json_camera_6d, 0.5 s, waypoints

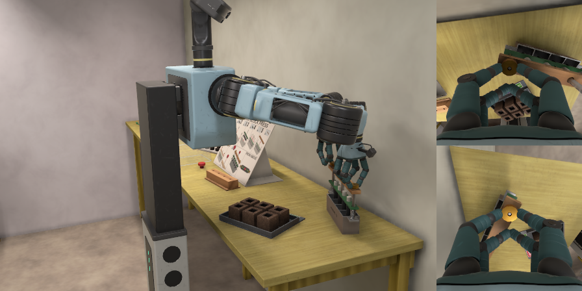R 413 114 1316, 3 97 24, -89 14 -43, 18, tips 19 -16 130, 19 18 130, -19 6 126, -19 -3 126. L 403 62 1529, 4 97 25, 24 23 -94, 18, tips 19 17 129, 19 -17 130, -19 -4 125, -19 5 125. Base. Camera 622, -4 -97 -24
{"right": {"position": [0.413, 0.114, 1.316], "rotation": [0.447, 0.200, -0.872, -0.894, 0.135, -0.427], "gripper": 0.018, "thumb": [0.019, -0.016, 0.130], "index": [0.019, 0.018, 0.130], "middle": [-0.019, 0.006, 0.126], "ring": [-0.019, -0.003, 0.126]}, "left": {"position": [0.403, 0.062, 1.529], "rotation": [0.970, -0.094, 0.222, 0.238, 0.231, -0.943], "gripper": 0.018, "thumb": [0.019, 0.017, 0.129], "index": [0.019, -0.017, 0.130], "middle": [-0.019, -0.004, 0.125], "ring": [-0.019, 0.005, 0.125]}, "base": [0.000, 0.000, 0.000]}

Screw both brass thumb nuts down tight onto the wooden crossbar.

{"right": {"position": [0.426, 0.112, 1.317], "rotation": [-0.193, 0.246, -0.950, -0.980, -0.009, 0.196], "gripper": 0.003, "thumb": [0.019, 0.014, 0.112], "index": [0.019, -0.027, 0.097], "middle": [-0.019, -0.025, 0.102], "ring": [-0.019, 0.026, 0.102]}, "left": {"position": [0.404, 0.058, 1.540], "rotation": [0.921, 0.064, -0.384, -0.388, 0.243, -0.889], "gripper": 0.003, "thumb": [0.019, -0.013, 0.113], "index": [0.019, 0.027, 0.097], "middle": [-0.019, 0.024, 0.103], "ring": [-0.019, -0.024, 0.103]}, "base": [0.000, 0.000, 0.000]}
